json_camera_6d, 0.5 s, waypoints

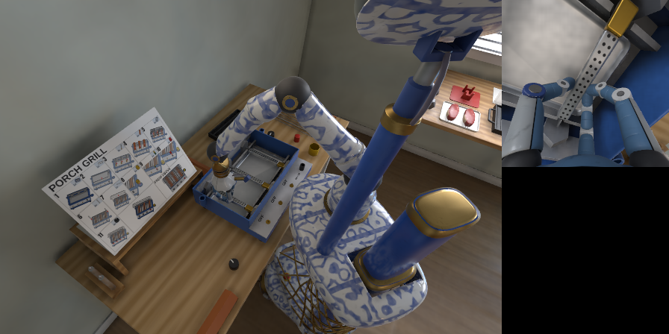R -96 125 1103, 6 70 71, -53 63 -57, 12, tips 0 -26 146, 6 6 143, -5 6 143. Base. Camera 1020, 3 -63 -77
{"arm": {"position": [-0.096, 0.125, 1.103], "rotation": [0.848, 0.338, -0.408, -0.526, 0.627, -0.575], "gripper": 0.012, "thumb": [0.000, -0.026, 0.146], "index": [0.006, 0.006, 0.143], "middle": [-0.005, 0.006, 0.143]}, "base": [0.000, 0.000, 0.000]}

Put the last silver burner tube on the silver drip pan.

{"arm": {"position": [-0.097, 0.130, 1.108], "rotation": [0.848, 0.339, -0.407, -0.526, 0.627, -0.575], "gripper": 0.002, "thumb": [0.000, -0.027, 0.146], "index": [0.005, 0.006, 0.143], "middle": [-0.004, 0.006, 0.143]}, "base": [0.000, 0.000, 0.000]}
